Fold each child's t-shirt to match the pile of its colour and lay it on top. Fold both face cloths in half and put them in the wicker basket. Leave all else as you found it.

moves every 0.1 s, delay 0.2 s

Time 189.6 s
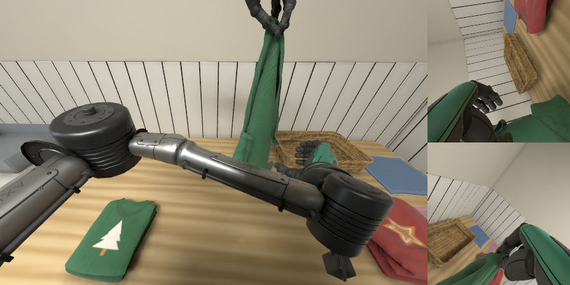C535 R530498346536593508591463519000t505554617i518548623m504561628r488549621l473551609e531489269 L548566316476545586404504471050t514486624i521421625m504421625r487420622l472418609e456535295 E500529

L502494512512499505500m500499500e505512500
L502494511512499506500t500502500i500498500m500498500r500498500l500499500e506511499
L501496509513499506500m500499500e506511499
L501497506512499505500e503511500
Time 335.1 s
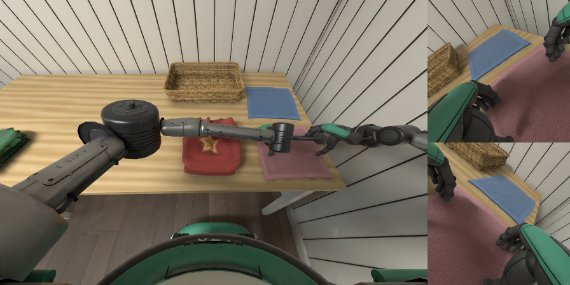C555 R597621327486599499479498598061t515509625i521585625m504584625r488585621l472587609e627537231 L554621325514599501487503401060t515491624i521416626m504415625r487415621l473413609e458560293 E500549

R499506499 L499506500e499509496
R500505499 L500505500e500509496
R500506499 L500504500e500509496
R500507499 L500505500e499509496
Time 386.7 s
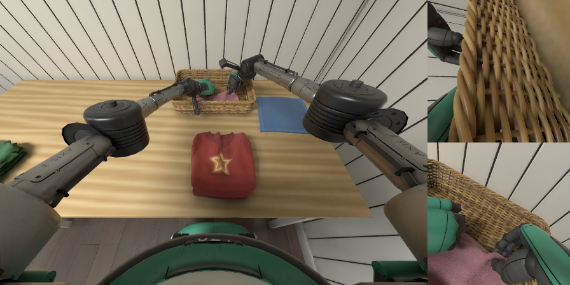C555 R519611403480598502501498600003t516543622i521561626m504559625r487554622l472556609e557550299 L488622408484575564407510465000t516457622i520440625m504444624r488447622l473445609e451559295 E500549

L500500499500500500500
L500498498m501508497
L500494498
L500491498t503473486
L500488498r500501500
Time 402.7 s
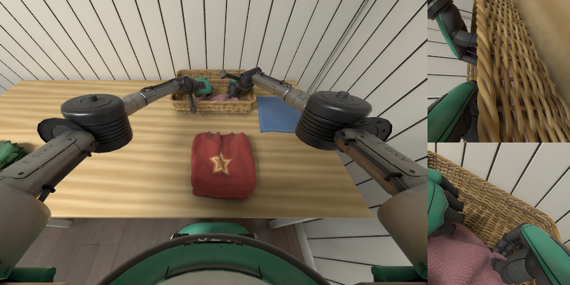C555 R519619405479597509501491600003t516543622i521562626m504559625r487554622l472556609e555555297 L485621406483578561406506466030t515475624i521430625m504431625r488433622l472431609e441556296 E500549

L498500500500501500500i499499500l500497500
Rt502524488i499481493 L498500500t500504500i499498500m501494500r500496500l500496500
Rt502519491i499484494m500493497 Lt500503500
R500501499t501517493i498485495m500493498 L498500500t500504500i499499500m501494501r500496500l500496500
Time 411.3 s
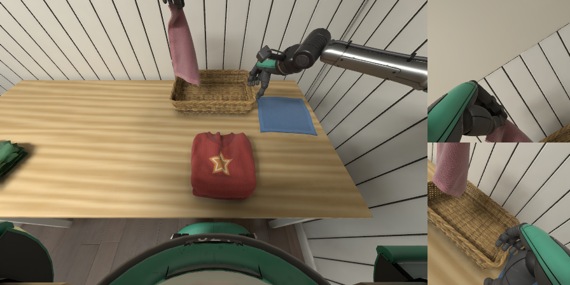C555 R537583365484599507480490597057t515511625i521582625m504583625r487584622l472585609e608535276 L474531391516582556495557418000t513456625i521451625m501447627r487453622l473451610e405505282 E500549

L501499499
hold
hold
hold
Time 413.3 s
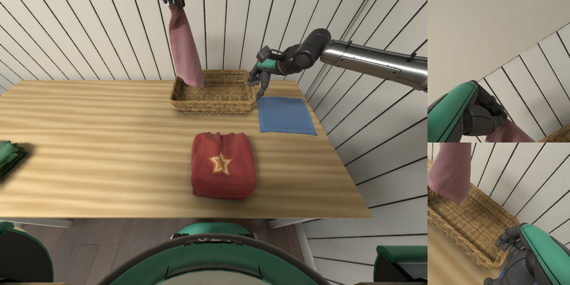C555 R537583365484599507480490597057t515511625i521582625m504583625r487584622l472585609e608535276 L474531391516582556495557418000t513456625i521451625m501447627r487453622l473451610e405505282 E500549

hold
hold
hold
hold
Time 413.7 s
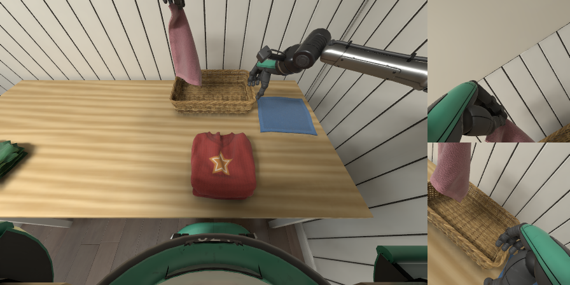C555 R537583365484599507480490597057t515511625i521582625m504583625r487584622l472585609e608535276 L474531391516582556495557418000t513456625i521451625m501447627r487453622l473451610e405505282 E500549

hold
hold
hold
hold
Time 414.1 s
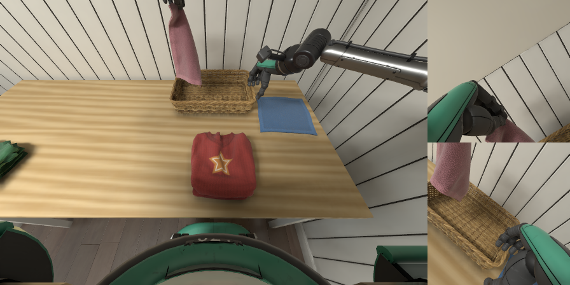C555 R537583365484599507480490597057t515511625i521582625m504583625r487584622l472585609e608535276 L474531391516582556495557418000t513456625i521451625m501447627r487453622l473451610e405505282 E500549

hold
hold
hold
hold
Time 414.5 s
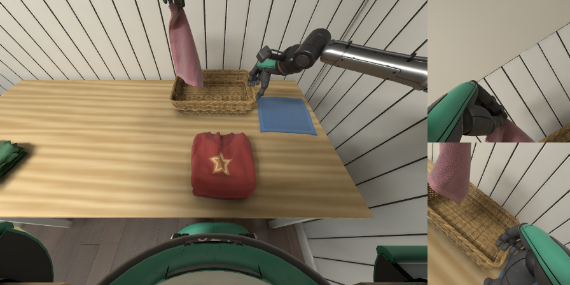C555 R537583365484599507480490597057t515511625i521582625m504583625r487584622l472585609e608535276 L474531391516582556495557418000t513456625i521451625m501447627r487453622l473451610e405505282 E500549

hold
hold
hold
hold
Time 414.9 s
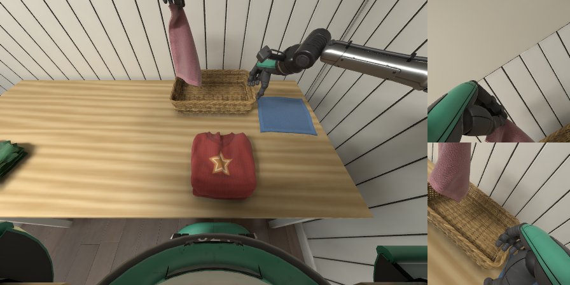C555 R537583365484599507480490597057t515511625i521582625m504583625r487584622l472585609e608535276 L474531391516582556495557418000t513456625i521451625m501447627r487453622l473451610e405505282 E500549

hold
hold
hold
hold
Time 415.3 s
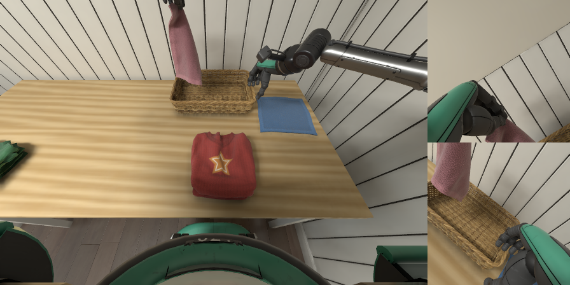C555 R537583365484599507480490597057t515511625i521582625m504583625r487584622l472585609e608535276 L474531391516582556495557418000t513456625i521451625m501447627r487453622l473451610e405505282 E500549

hold
hold
hold
hold
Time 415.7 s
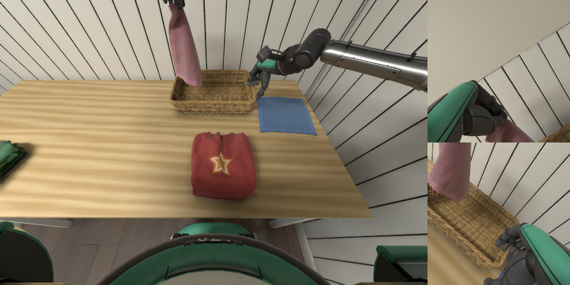C555 R537583365484599507480490597057t515511625i521582625m504583625r487584622l472585609e608535276 L474531391516582556495557418000t513456625i521451625m501447627r487453622l473451610e405505282 E500549

hold
hold
hold
hold
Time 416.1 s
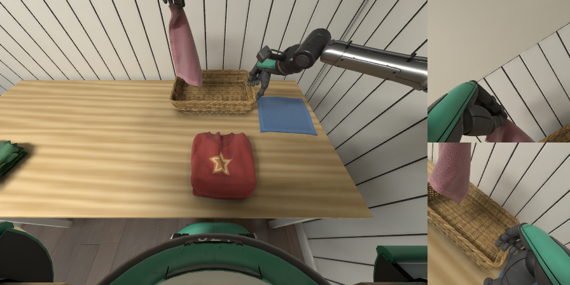C555 R537583365484599507480490597057t515511625i521582625m504583625r487584622l472585609e608535276 L474531391516582556495557418000t513456625i521451625m501447627r487453622l473451610e405505282 E500549

hold
hold
hold
hold
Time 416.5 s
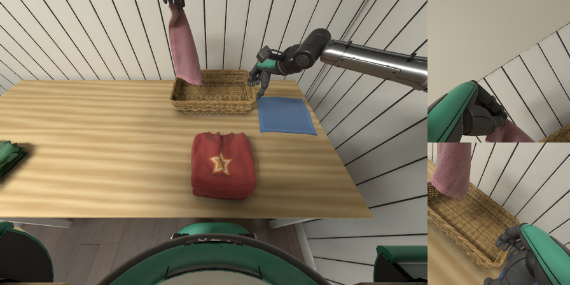C555 R537583365484599507480490597057t515511625i521582625m504583625r487584622l472585609e608535276 L474531391516582556495557418000t513456625i521451625m501447627r487453622l473451610e405505282 E500549

hold
hold
hold
hold
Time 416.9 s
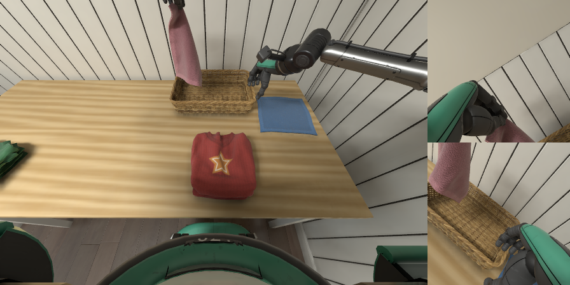C555 R537583365484599507480490597057t515511625i521582625m504583625r487584622l472585609e608535276 L474531391516582556495557418000t513456625i521451625m501447627r487453622l473451610e405505282 E500549

hold
hold
hold
hold
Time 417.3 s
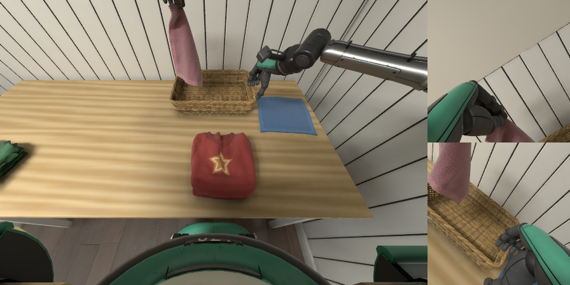C555 R537583365484599507480490597057t515511625i521582625m504583625r487584622l472585609e608535276 L474531391516582556495557418000t513456625i521451625m501447627r487453622l473451610e405505282 E500549

hold
hold
hold
L500500500500501500500
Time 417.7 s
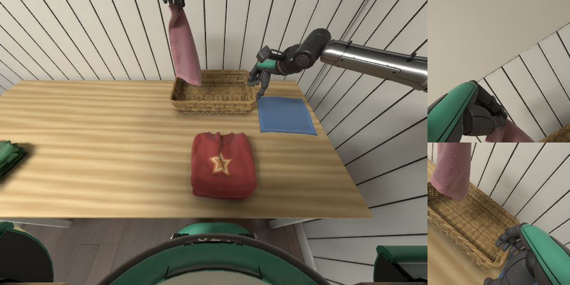C555 R537583365484599507480490597057t515511625i521582625m504583625r487584622l472585609e608535276 L474531391516582556495557418000t513456625i521451625m501447627r487453622l473451610e405505282 E500549

R504499498 L502499502500504500500
R508498497 L504497504500507500500
R511497495 L506495506500508500500e505496501
R513497494 L508494507500508500500
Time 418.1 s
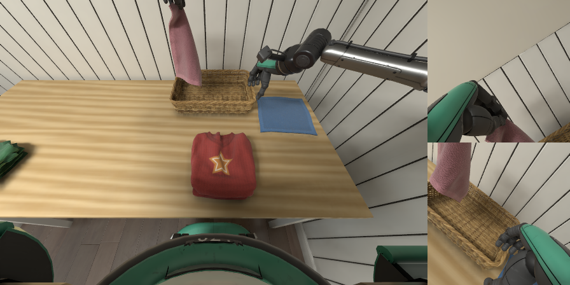C555 R538583365485599507480490597057t515511625i521582625m504583625r487584622l472585609e609535275 L475530392518582555492557418000t513456625i521451625m501447627r487453622l473451610e406505282 E500549

R515497494 L508493508500508500500
R516496494 L509493509500508500500
R515497494 L508495509500508500500
R514497494 L508495508500509499500
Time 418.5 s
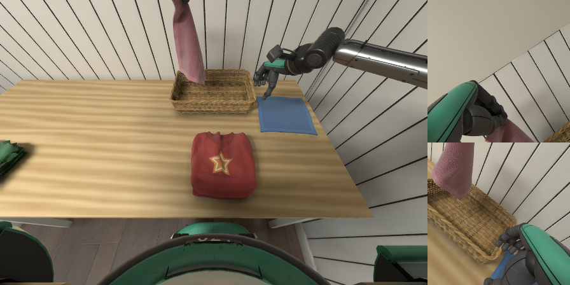C555 R544581362484599507480490597057t515511625i521582625m504583625r487584622l472585609e613534270 L478528395525582552482556420000t513456625i521451625m501447627r487453622l473451610e409503284 E500549

R512497494 L506495507500509499500
R509498496 L505495505501508500500e505505505
R504499498e502496497 L503497503
hold
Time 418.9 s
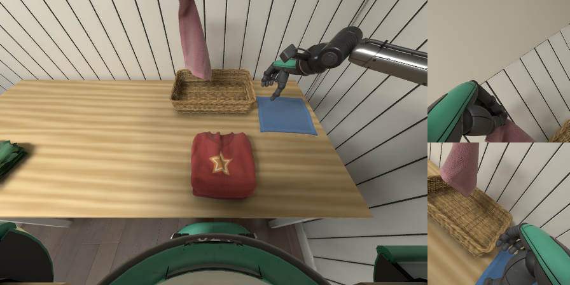C555 R549580360484598507480490597057t515511625i521582625m504583625r487584622l472585609e616534266 L482526398532582548472556422000t513456625i521451625m501447627r487453622l473451610e412505286 E500549

hold
hold
hold
hold
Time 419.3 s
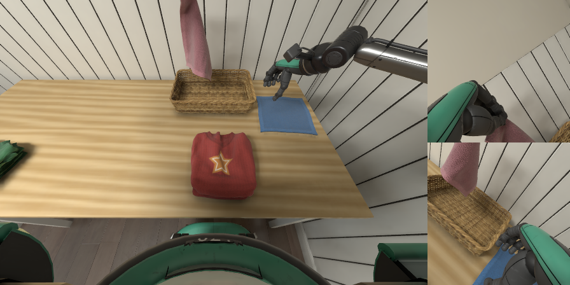C555 R550580359484598507480490597057t515511625i521582625m504583625r487584622l472585609e616533266 L482525399533581548470557424000t513456625i521451625m501447627r487453622l473451610e413505286 E500549

hold
B500504500
B500511501
B499521501
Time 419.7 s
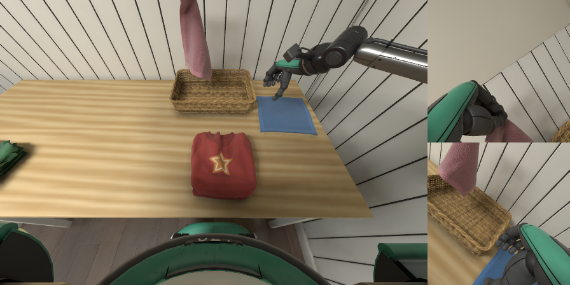C555 R550580359484599507480490597057t515511625i521582625m504583625r487584622l472585609e615533266 L482526399533581548470557423000t513456625i521451625m501447627r487453622l473451610e412505286 E500549

B499530502
R496498499 B499537502
B499544502
B499550502
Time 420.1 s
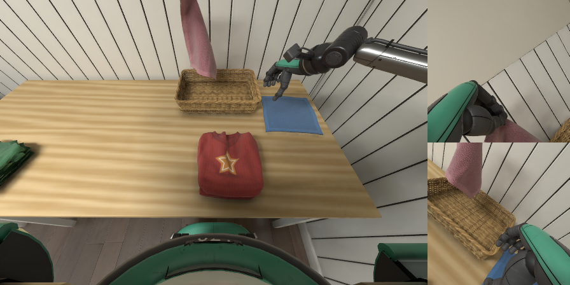C555 R550580359484598507480490597057t515511625i521582625m504583625r487584622l472585609e613533266 L482525399532582548470557423000t513456625i521451625m501447627r487453622l473451610e410505286 E500549

B499555503
B498558504
B498561504
B498562503
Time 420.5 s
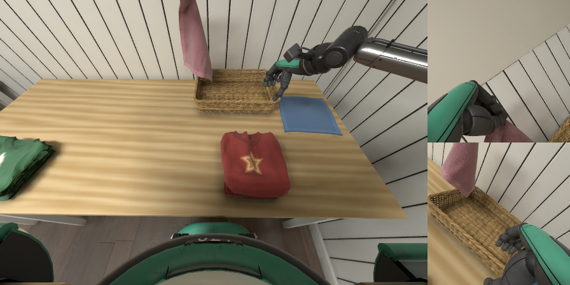C555 R550580359484598507480490597057t515511625i521582625m504583625r487584622l472585609e612533266 L482526399532582548470557423000t513456625i521451625m501447627r487453622l473451610e409505286 E500549

B498562503
B498561503
B499558503
B499554503
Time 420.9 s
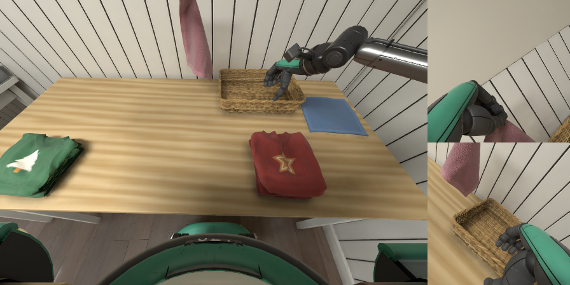C555 R550580359484599507480490597057t515511625i521582625m504583625r487584622l472585609e613533266 L482526399533581548470557423000t513456625i521451625m501447627r487453622l473451610e409505286 E500549

B498548503
B498542503
B499535502
B500528501
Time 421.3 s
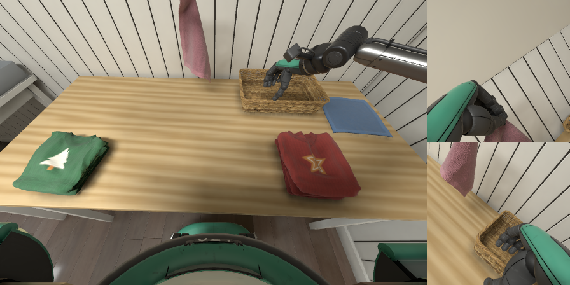C555 R550580359485599507480490597057t515511625i521582625m504583625r487584622l472585609e615533265 L482526399533581548470557423000t513456625i521451625m501447627r487453622l473451610e411505286 E500549

B500519501
B500510501
hold
hold
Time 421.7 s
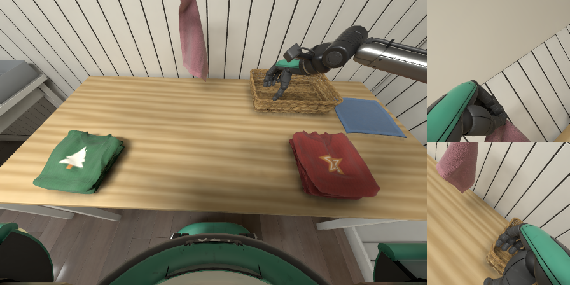C555 R550580359485599507480490597057t515511625i521582625m504583625r487584622l472585609e617533266 L482526399533581548470557423000t513456625i521451625m501447627r487453622l473451610e413505286 E500549

hold
hold
hold
hold
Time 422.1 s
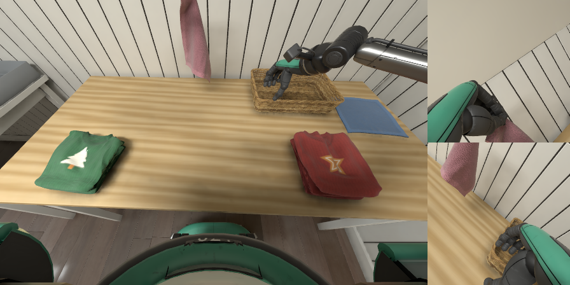C555 R550580359484598507480490597057t515511625i521582625m504583625r487584622l472585609e615533266 L482525399532582548470557424000t513456625i521451625m501447627r487453622l473451610e412505286 E500549

hold
hold
hold
hold
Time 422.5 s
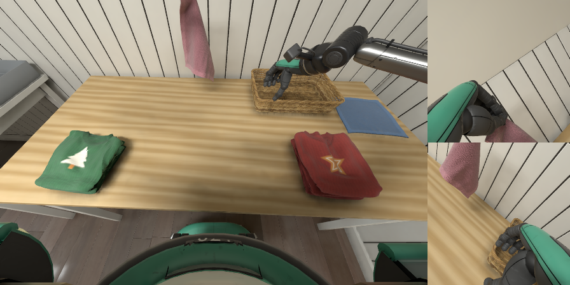C555 R550580359484599507480490597057t515511625i521582625m504583625r487584622l472585609e616533266 L482526399533581548470557423000t513456625i521451625m501447627r487453622l473451610e413505286 E500549

hold
hold
hold
hold
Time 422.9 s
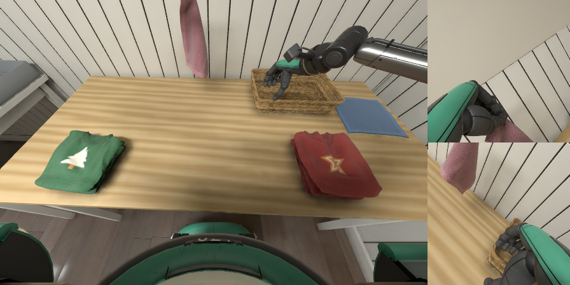C555 R550580359484599507480490597057t515511625i521582625m504583625r487584622l472585609e616533266 L482526399533581548470557423000t513456625i521451625m501447627r487453622l473451610e413505286 E500549

hold
hold
hold
hold
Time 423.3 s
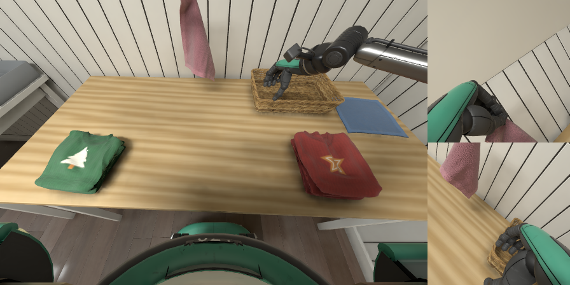C555 R550580359484599507480490597057t515511625i521582625m504583625r487584622l472585609e616533266 L482526399533581548470557423000t513456625i521451625m501447627r487453622l473451610e412505286 E500549

hold
hold
hold
hold
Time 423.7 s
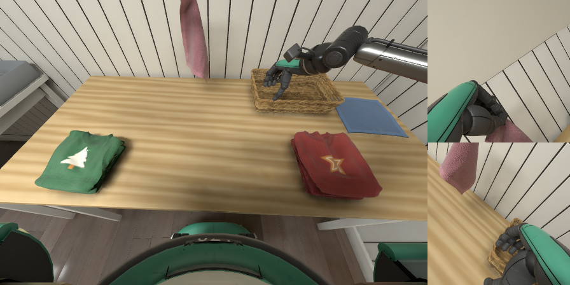C555 R550580359484599507480490597057t515511625i521582625m504583625r487584622l472585609e616533266 L482526399533581548470557423000t513456625i521451625m501447627r487453622l473451610e412505286 E500549

hold
hold
hold
hold
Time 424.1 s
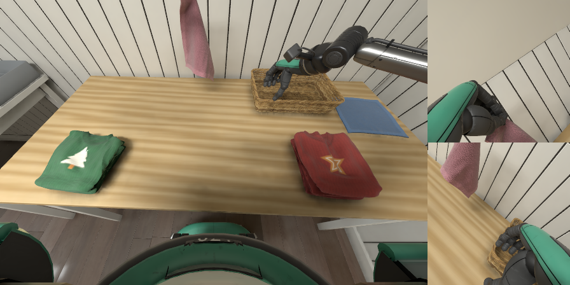C555 R550580359484599507480490597057t515511625i521582625m504583625r487584622l472585609e616533266 L482526399533581548470557423000t513456625i521451625m501447627r487453622l473451610e413505286 E500549

hold
hold
hold
hold
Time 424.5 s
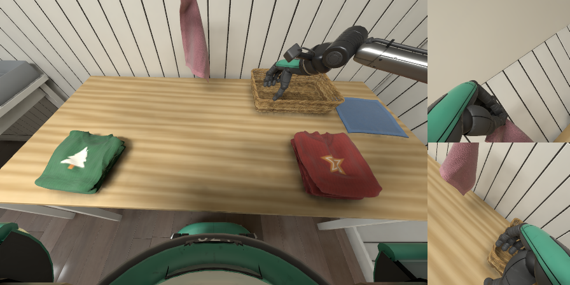C555 R550580359484599507480490597057t515511625i521582625m504583625r487584622l472585609e616533266 L482526399533581548470557423000t513456625i521451625m501447627r487453622l473451610e413505286 E500549

hold
hold
hold
hold
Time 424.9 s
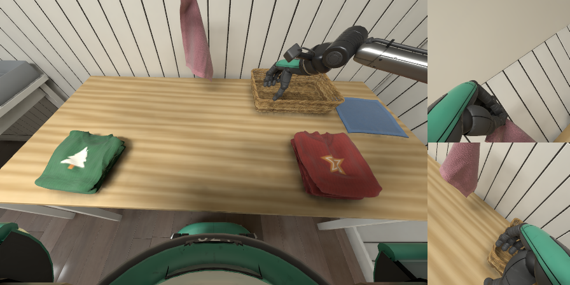C555 R550580359484599507480490597057t515511625i521582625m504583625r487584622l472585609e616533266 L482526399533581548470557423000t513456625i521451625m501447627r487453622l473451610e413505286 E500549

hold
hold
hold
hold
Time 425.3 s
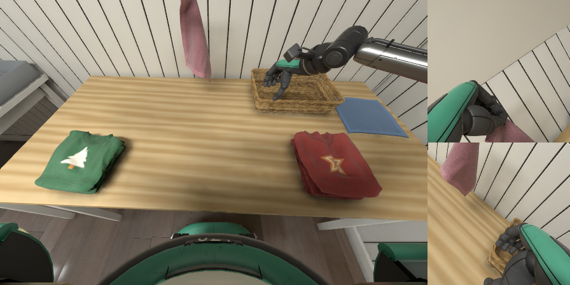C555 R550580359484599507480490597057t515511625i521582625m504583625r487584622l472585609e616533266 L482526399533581548470557423000t513456625i521451625m501447627r487453622l473451610e413505286 E500549

hold
hold
hold
hold
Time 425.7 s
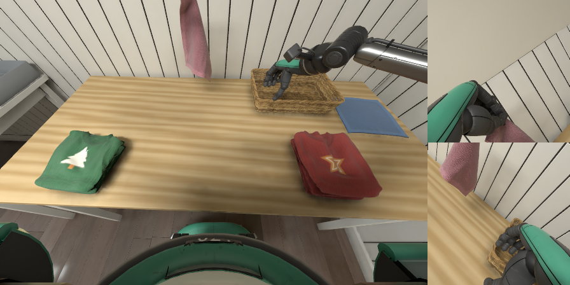C555 R550580359484599507480490597057t515511625i521582625m504583625r487584622l472585609e616533266 L482526399533581548470557423000t513456625i521451625m501447627r487453622l473451610e413505286 E500549

hold
hold
hold
hold
